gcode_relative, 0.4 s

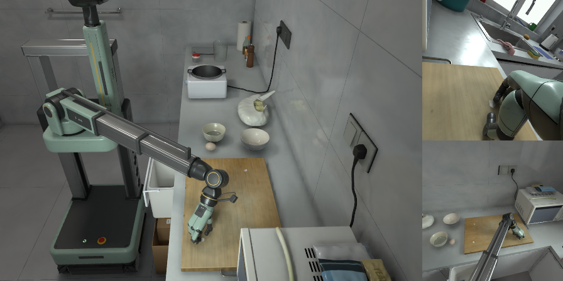R 640 633 19, 7 5 -100, 74 -68 2, 11, tips 17 28 107, 17 66 108, 6 43 74, -10 41 66. Camera 1381 634 1003, -81 3 -59, 3 100 1

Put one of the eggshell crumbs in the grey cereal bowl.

G91 G1 X-0.1 Y1.3 Z-0.1 A-0.1 B0.0 C0.8 S11.3
